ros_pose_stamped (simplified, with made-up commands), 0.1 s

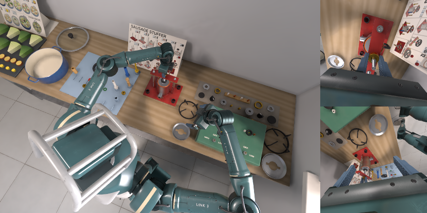R 441 -186 326, 10 41 -91, -100 2 -10, 110. L 593 115 240, 0 0 -100, 96 27 0, 28. Base. Camera 136 -178 1081, 29 20 -93, 61 -80 2
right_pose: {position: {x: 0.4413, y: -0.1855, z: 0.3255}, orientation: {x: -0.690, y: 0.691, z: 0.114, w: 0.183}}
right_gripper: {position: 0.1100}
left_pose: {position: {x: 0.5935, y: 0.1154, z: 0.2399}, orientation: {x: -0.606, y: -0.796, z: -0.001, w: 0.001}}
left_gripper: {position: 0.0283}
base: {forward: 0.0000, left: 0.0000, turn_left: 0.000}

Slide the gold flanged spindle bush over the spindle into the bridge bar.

right_pose: {position: {x: 0.4411, y: -0.1853, z: 0.3256}, orientation: {x: -0.690, y: 0.691, z: 0.114, w: 0.183}}
left_pose: {position: {x: 0.5929, y: 0.1175, z: 0.2399}, orientation: {x: -0.605, y: -0.796, z: 0.000, w: 0.001}}
left_gripper: {position: 0.0000}
base: {forward: 0.0000, left: 0.0001, turn_left: 0.000}
